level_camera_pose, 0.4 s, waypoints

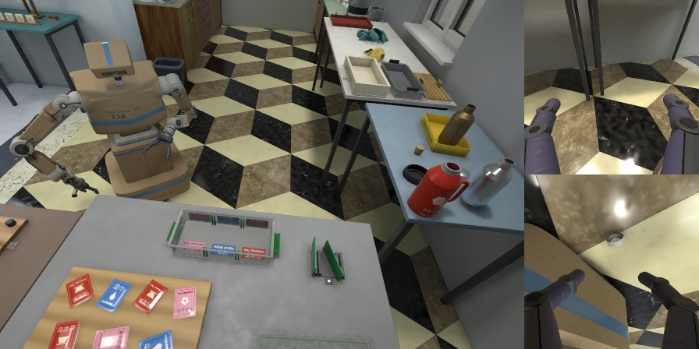R -1049 1379 1150, 4 94 34, -99 0 12, 68, tips 0 -42 146, 0 42 146. L -544 1018 1147, -28 29 -91, -96 -3 28, 126, tips 0 74 146, 0 -74 146. Base. Camera 1552, 4 71 71, 100 -6 0
R238845538504594534401500512068t500500500i500500500 L364755537472529409404497528126t500500500i500500500 B500500500

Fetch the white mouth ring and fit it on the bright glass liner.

R234851540526595518446499584068
